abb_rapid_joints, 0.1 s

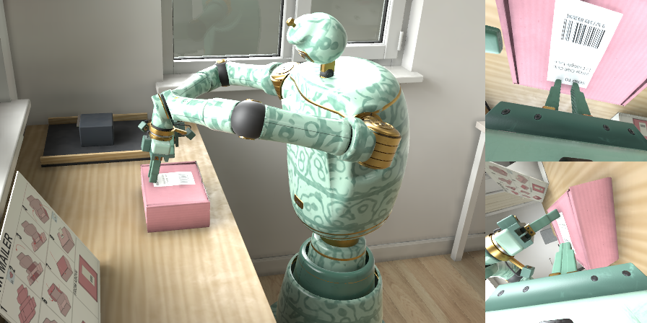R joints 76 71 -75 111 -52 47 9, 496 -182 113, 21 90 -39, -13 -37 -92, 0. L joints 116 -10 -109 62 128 -86 87, 570 -96 93, 20 -3 -98, 13 99 0, 20. Torso joints 240. Base. Camera 852 1277 839, -33 -83 -45, -93 35 4
T_ROB_R: MoveAbsJ [76.0,70.9,-74.6,110.8,-52.3,46.6,9.4], vmax, fine, tool0;
T_ROB_R: g_MoveTo 0.0;
T_ROB_L: MoveAbsJ [116.5,-10.0,-109.3,61.5,127.6,-86.1,87.1], vmax, fine, tool0;
T_ROB_L: g_MoveTo 20.1;
Set_torso [240.5];
Set_base [0.0,0.0,0.0];

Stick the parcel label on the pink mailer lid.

T_ROB_R: MoveAbsJ [76.6,70.2,-75.3,109.7,-55.7,46.8,7.7], vmax, fine, tool0;
T_ROB_L: MoveAbsJ [115.9,-10.1,-109.6,61.3,127.2,-85.7,86.8], vmax, fine, tool0;
